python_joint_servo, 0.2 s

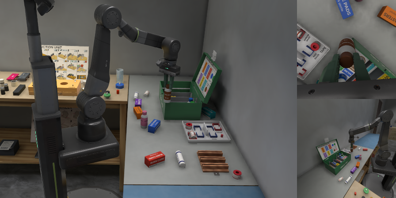R joints -7 20 87 0 73 -17, 493 -13 1031, 0 -1 -100, -41 91 0, 24. Torso joints 408. Base. Camera -279 -1318 1642, 41 81 -42, 90 -43 4
arm.servo_j([-0.125, 0.346, 1.526, -0.005, 1.271, -0.295])
arm.gripper.move(0.024)
torso.move(0.408)
base.move(0.000, 0.000, 0.000)

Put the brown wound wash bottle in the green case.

arm.servo_j([-0.199, 0.430, 1.404, -0.002, 1.302, -0.219])
arm.gripper.move(0.019)
